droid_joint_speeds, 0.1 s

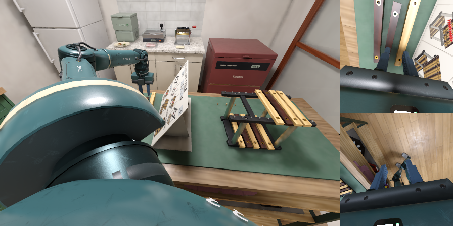R joints 140 74 -125 107 -74 99 -103, 388 -391 322, 0 1 -100, -73 -68 0, 46. L joints 71 92 -89 65 -82 75 24, 305 693 122, 0 0 -100, 78 -62 0, 30. Torso joints 474. Base. Head 57 43. Camera 74 70 568, 40 62 -68, 84 -54 0

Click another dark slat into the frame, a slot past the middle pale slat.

[0.00, 0.01, 0.00, 0.00, 0.00, 0.00, 0.00, 0.59, -0.21, -0.09, -0.17, -0.32, 0.29, -0.27, -0.30, 0.73, 0.000, 0.000, 0.000, 0.00, 0.00, 0.00]
